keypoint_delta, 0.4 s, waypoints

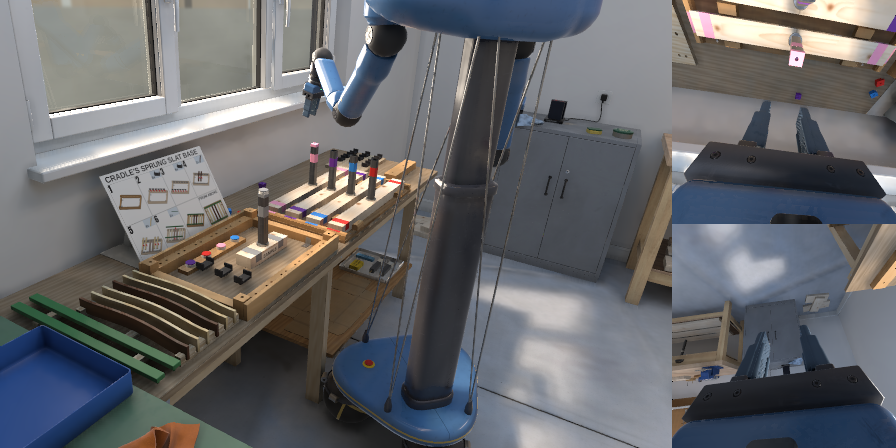R 722 428 2039, 24 81 53, -91 0 41, 44. L -74 457 2068, -18 98 13, -51 2 -86, 38. Base. Camera 790, 3 41 91, 100 -7 0

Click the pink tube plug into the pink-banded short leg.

R500499500 L505542493523503483521505485 B500500500
